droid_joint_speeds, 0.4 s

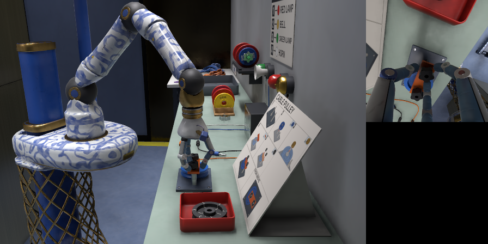R joints -20 37 -30 100 23 49 139, 537 -24 928, 0 0 -100, -94 -34 0, 38, tips 0 -27 147, 23 11 146, -24 14 146. Torso joints 555. Base. Camera 1038 -883 1345, -51 82 -27, 85 52 -3

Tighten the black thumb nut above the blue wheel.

[0.30, -0.09, 0.43, 0.02, -0.35, -0.09, -1.59, 0.74, 0.000, 0.009, 0.000, -0.005, 0.001, 0.000, 0.006, -0.007, 0.002, 0.000, 0.000, 0.000, 0.000]
